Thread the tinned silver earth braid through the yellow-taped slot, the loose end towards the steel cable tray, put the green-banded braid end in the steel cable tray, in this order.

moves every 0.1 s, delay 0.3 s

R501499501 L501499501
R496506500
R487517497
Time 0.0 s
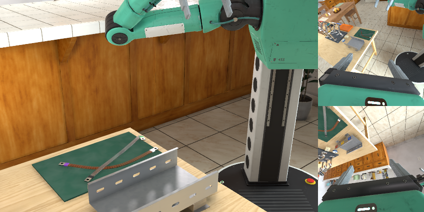C523 R536543509520568430596500527110e467566587 L626535456422559520546533582110e724560493

R477530494500500501500
R469540492499500503500
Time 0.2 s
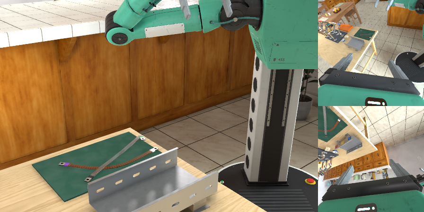C523 R536543509520568430596500527110e467566587 L626535456422559520546533582110e724560493

R465546492499502507500e520548525
R463547492500504512476e518536528
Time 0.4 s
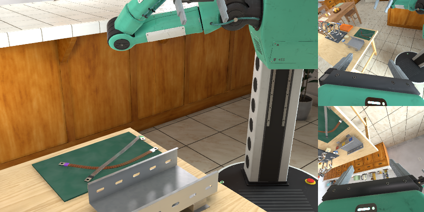C523 R532548508520568430596500527110e468571589 L626535456422559520546533582110e724560493

R462549492500505516500e518528530
R462549493500506517463
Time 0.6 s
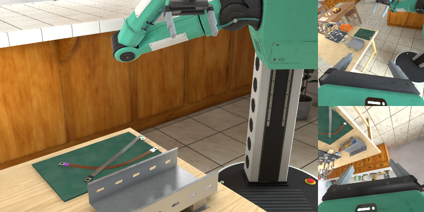C523 R525558506518568429596503527110e472583593 L626535456422559520546533582110e724560493

R462549494500506517500
R463550494500506517478
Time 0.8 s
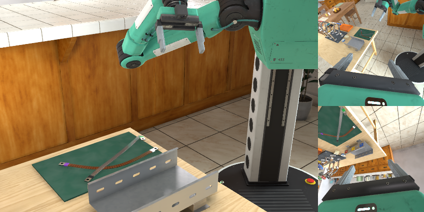C523 R516569504509570429596512524091e476592599 L626535456422559520546533582110e724560493

R467548497506504512500
R473546500517502505487e491483503
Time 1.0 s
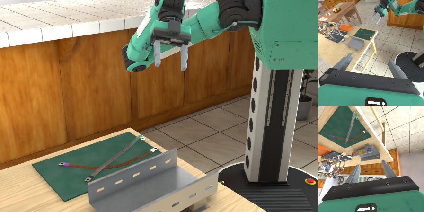C523 R508580502497570429595524520065e480597606 L626535456422559520546533582110e724560493

R478544502526501498500e477467486
R483543503531500493500e472460474
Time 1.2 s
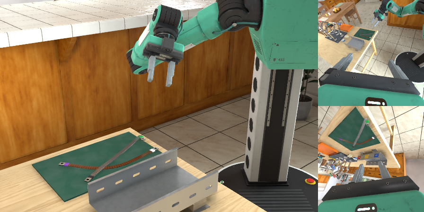C523 R502588500489570429593532517045e484602612 L626535456422559520546533582110e724560493

R487541505533499491500e472456469
R489540507534499491500
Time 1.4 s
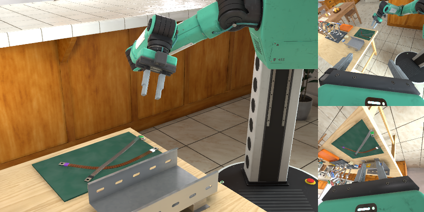C523 R495601500485580442592533521032e483600614 L626535456422559520546533582110e724560493

R492534507528499493500
R496526506519500495500
